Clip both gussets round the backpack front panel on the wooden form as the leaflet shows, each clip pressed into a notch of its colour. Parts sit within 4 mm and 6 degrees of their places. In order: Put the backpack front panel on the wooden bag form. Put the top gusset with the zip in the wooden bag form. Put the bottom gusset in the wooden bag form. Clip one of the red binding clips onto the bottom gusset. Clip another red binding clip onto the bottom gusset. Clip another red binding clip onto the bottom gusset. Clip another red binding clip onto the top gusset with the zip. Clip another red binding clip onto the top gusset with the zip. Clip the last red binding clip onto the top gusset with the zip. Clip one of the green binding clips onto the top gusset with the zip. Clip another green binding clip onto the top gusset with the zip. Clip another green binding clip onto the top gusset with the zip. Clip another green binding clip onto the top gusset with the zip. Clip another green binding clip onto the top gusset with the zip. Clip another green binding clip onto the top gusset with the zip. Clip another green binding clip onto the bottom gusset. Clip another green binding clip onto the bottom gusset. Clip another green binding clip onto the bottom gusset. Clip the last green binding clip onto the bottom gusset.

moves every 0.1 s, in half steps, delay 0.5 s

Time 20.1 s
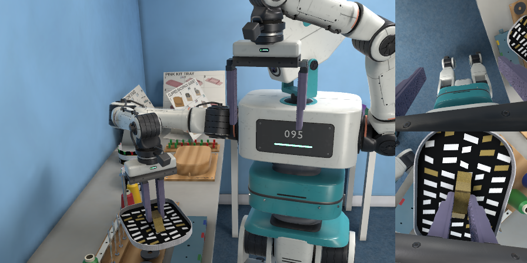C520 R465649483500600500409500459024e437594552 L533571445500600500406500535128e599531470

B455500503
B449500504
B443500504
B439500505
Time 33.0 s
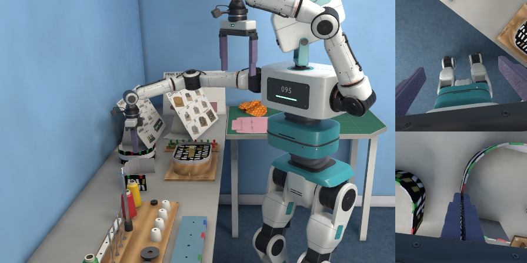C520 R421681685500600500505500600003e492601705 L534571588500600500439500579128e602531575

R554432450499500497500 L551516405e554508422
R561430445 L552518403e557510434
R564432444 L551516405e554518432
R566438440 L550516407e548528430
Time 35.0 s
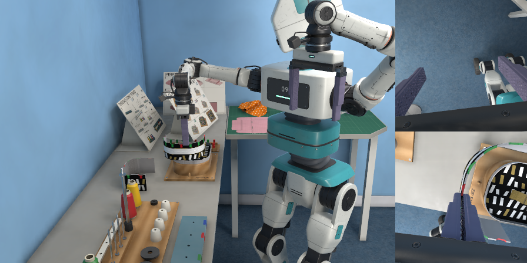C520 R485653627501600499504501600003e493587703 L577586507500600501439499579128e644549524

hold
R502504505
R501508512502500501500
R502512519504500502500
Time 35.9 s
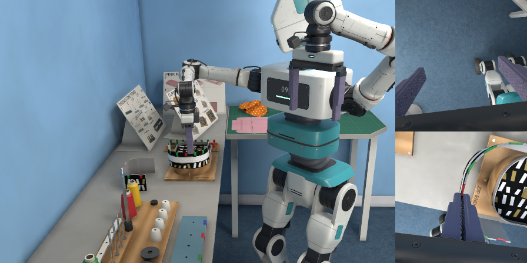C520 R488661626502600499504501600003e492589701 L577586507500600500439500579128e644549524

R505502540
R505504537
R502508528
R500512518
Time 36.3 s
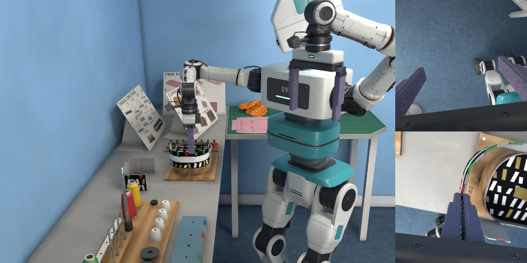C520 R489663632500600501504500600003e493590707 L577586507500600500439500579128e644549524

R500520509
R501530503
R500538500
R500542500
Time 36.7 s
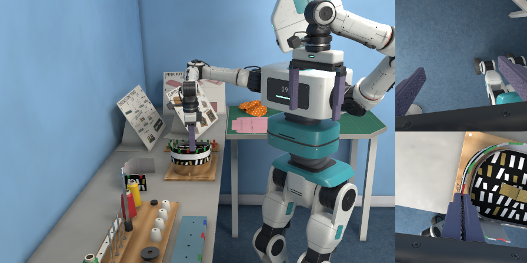C520 R490664641500600501504499600003e497592715 L577586507500600500439500579128e644549524

R498538499
R500530500e498498495
R500520500e498498495
R500508500
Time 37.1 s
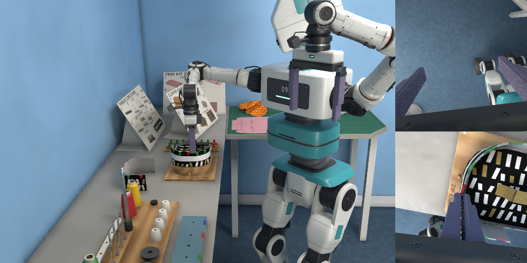C520 R490668643500600501504499600003e498594717 L577586507500600500439500579128e644549524

R500504500
hold
hold
hold
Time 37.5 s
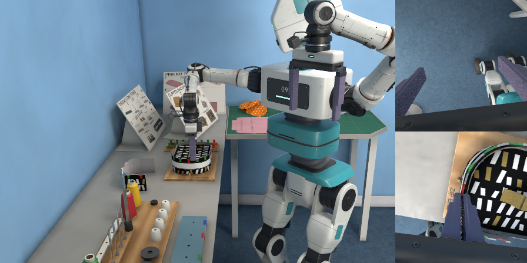C520 R490677643500600501504499600003e497595716 L577586507500600500439500579128e644549524

R500500500500500500513
hold
hold
hold
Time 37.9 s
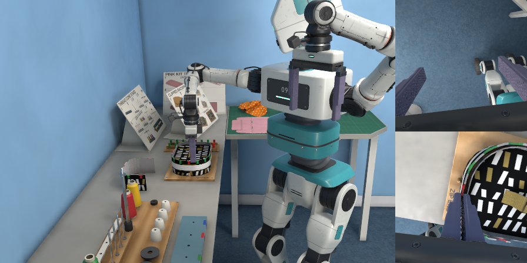C520 R490678643500600501504499600003e497596716 L577586507500600500439500579128e644549524

hold
hold
R500490500
R500478500500498500510
R500470500500490500500
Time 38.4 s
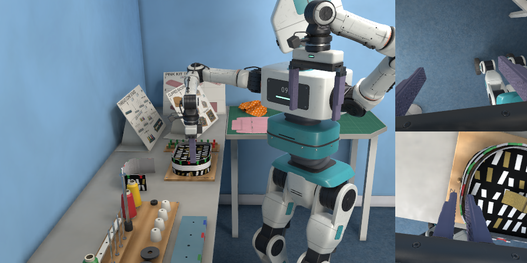C520 R490678643500600501504499600016e497596716 L577586507500600500439500579128e644549524

R500466500500482500500
R495472502500474500500
R489482504501466498500
R481490507501464498500
R478496509500462500500
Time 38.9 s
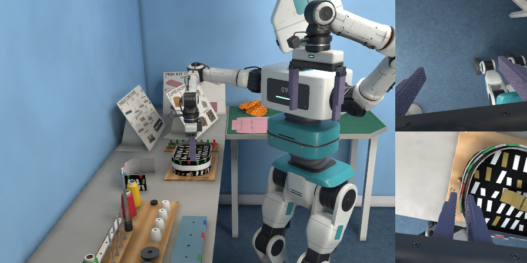C520 R490675643500600501502499600016e497595716 L577586507500600500439500579128e644549524

R476500509500462500500
R474500508500462500500
R473500510500462500500
R475502510500462500500
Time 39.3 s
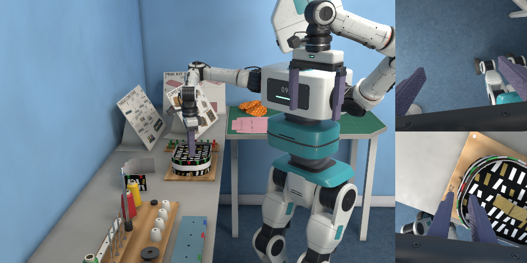C520 R488670644500600501480499598026e498594717 L577586507500600500439500579128e644549524

R476502509500462500500e501496503
R476500509500464500500e500494500
R475500510500464500500e502494501
R473500510500462500500e501502503
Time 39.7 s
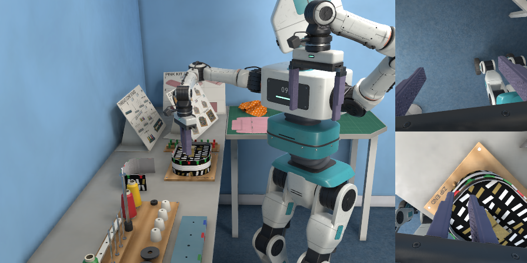C520 R482669646500600501452499588026e499595718 L577586507500600500439500579128e644549524

R474498508500462500500e500502500
R475500510500462500500
R473500510499462502500
R473500510499462502500
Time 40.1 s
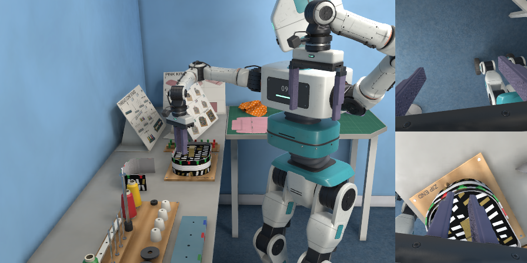C520 R477669648501600501429500571026e499594719 L577586507500600500439500579128e644548524

R475500510500462500500
R476500509500462500500
R474500508500462500500
R473500510500462500500
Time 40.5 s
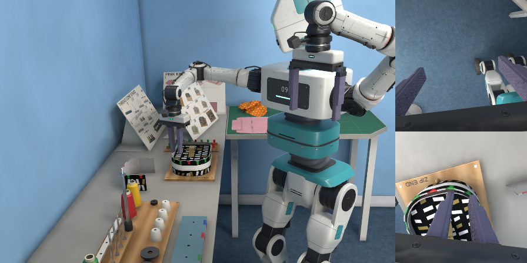C520 R471669650501600501411500547026e499594719 L577586507500600500439500579128e644549524

R475500510500462500500
R476500509499462502500
R474500508499462502500
R473500510500462500500
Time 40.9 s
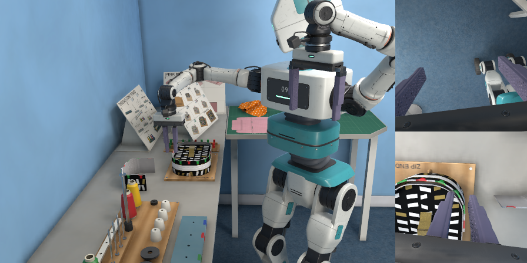C520 R465669652500600500402500519026e499595719 L577586507500600500439500579128e644549524

R476502509502462501500e495494491
R476502509502464501500e495494491
R476502509499464502500e496498494
R476506509497462501500
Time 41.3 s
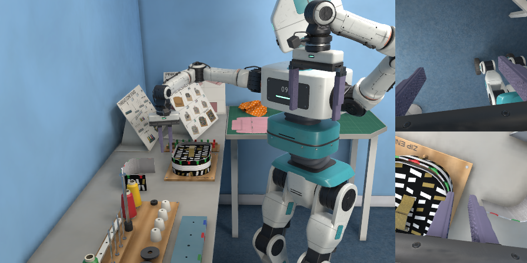C520 R460669654500600500401500489026e499595718 L577586507500600500439500579128e644549524

R475506510500462500500
R476506509500462500500
R474506508500462500500
R473508510500462500500
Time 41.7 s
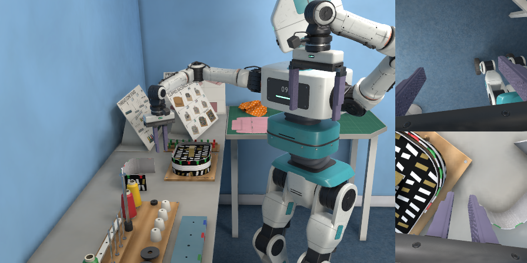C520 R454670656500600501408501461026e498594717 L577586507500600500439500579128e644549524

R476508509499462502500
R476506509499462502500
R475506510500462500500
R476506509500462500500
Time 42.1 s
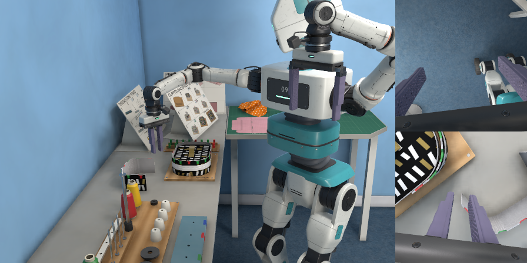C520 R449671658501600500423500436026e497595715 L577586507500600500439500579128e644549524

R476506509499462502500
R476508509499464502500e494496489
R476508509500464500500
R477504507500466500500
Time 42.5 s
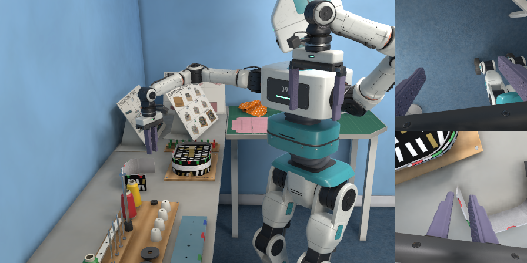C520 R443673660500600500446500416026e496596713 L577586507500600500439500579128e644549524

R484504506502476501500
R489502504501484503500
R495502502499492502500
hold
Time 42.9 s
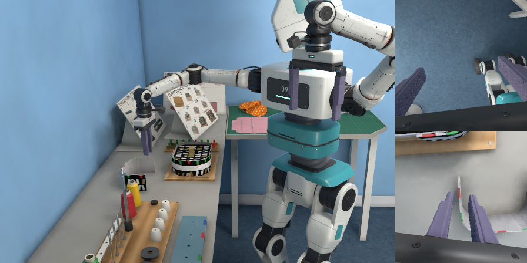C520 R438674662500600500472500404026e495596711 L577586507500600500439500579128e644549524

hold
hold
R500506500
R500514500
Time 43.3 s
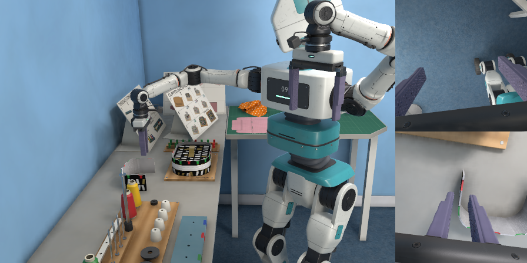C520 R434675663500600500489500401026e494596708 L577586507500600500439500579128e644549524

R500524500
R500528500
R498522499
R500514500
R500506500
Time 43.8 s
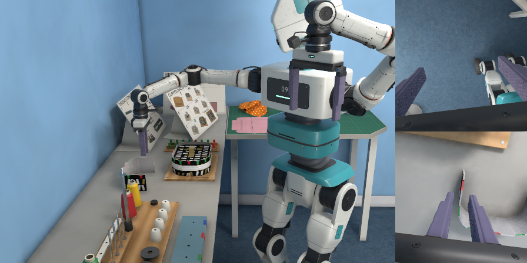C520 R434676663500600500489500401026e494597709 L577586507500600500439500579128e644549524

hold
R500500500500500500474
hold
hold
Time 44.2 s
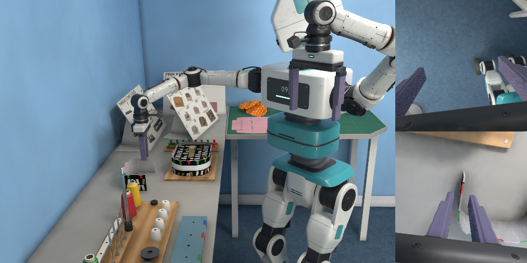C520 R434681663500600500489500401026e493598708 L577586507500600500439500579128e644549524

hold
hold
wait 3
R500490500
R502476501
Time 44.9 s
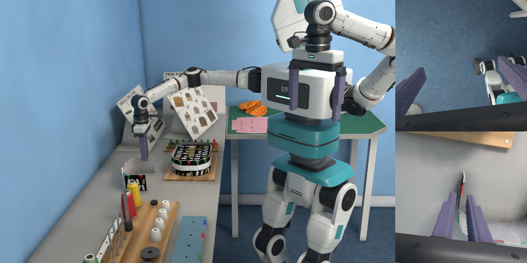C520 R434682663500600500489500401007e493599708 L577586507500600500439500579128e644549524

R509456500500506500500
R520440496500514500500
R537424491500524500500
R556414489501532498500e517472530
R563412488501536498500
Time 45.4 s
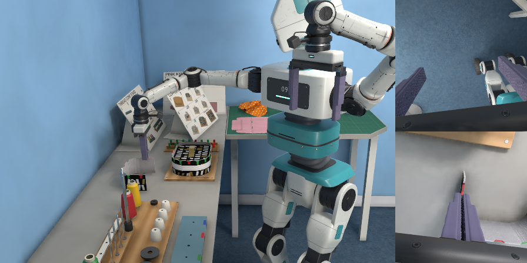C520 R434681663500600500489500401003e493598708 L577586507500600500439500579128e644549524

R568420488501538498500
R580444485499538497500
R593468480499538497500
R603486478500538496500
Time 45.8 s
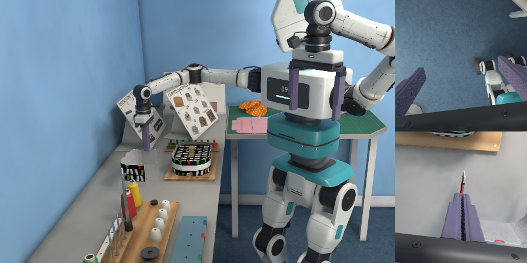C520 R439668662499600500478500402003e495595713 L577586507500600500439500579128e644549524

R609494476500538496500
R610498477501538498500
R608498478499536497500
R588498482499530497500
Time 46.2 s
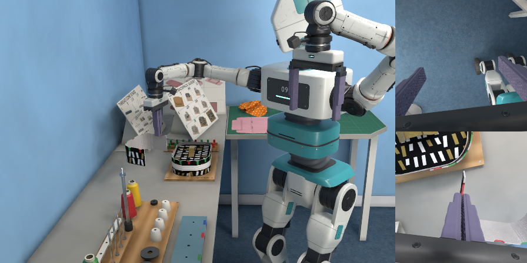C520 R455651659499600500452499412003e500591720 L577586507500600500439500579128e644549524

R561500487499520497500e502494501
R532500493500510496500e500494500
R510500498e500494500
Re500496500
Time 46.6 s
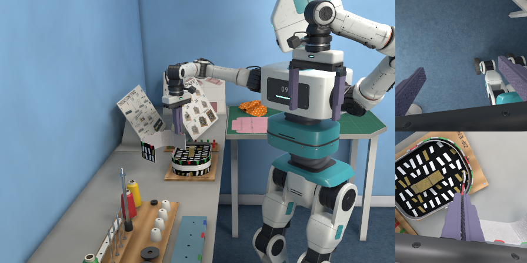C520 R478649655499600500428499430003e503592725 L577586507500600500439500579128e644549524

hold
B499500499
B494500490
B485500474
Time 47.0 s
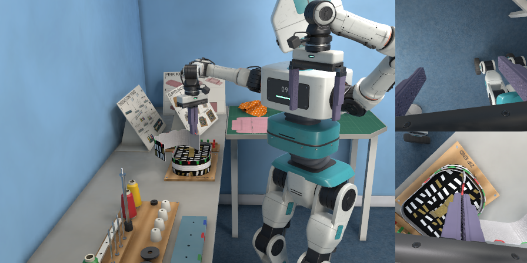C520 R492649652500600500418500443003e504592725 L577586507500600500439500579128e644549524

R503500504 L500498504 B475501458
B468502446
R503498504499502502500 L501498503 B465502440
L500500500 B466502440
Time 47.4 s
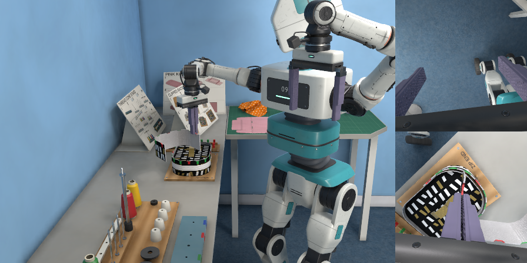C520 R492649652501600500418501443003e504591725 L577586507500600500439500579128e644549524

B470501448
B478501461
L499502497 B488501478
R495502496 L498504495 B500500489
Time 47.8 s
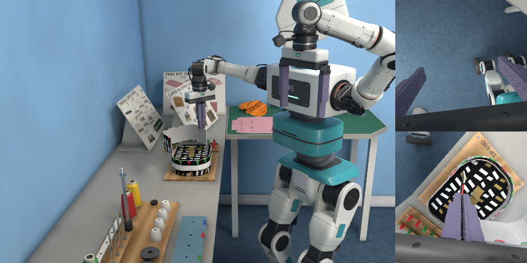C520 R503649672501600500412501453003e523591743 L570586518500600500448500586128e638549527

L498504495 B516500483
R496502498 B531499467
R496502500 B542498453
B546498448
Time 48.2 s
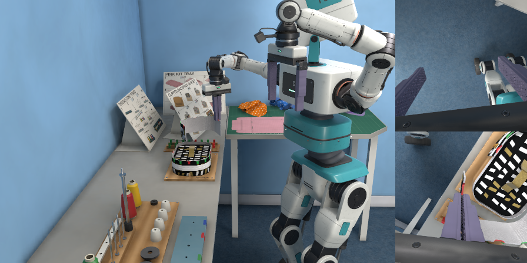C520 R521649697500600500405500469003e553592764 L563586534500600500463500593128e631549531

L496500503 B542498453
L502498501 B529499466
B513499485
L510496498
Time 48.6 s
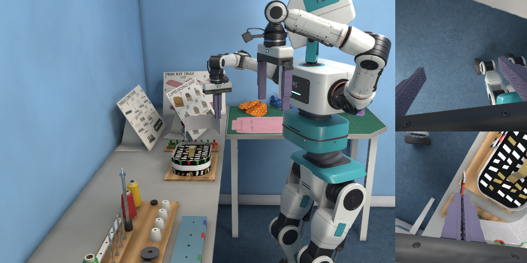C520 R519649701500600500403500475003e555591766 L550586536499600500469500595128e618549529

hold
hold
R496502498500498500500
hold
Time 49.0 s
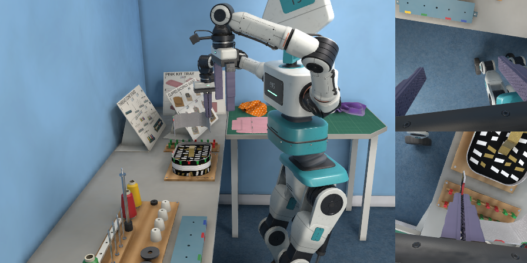C520 R509649711501600500401501489003e554591771 L516587544501600500483500598128e584549528

hold
hold
hold
R507506490500506500500
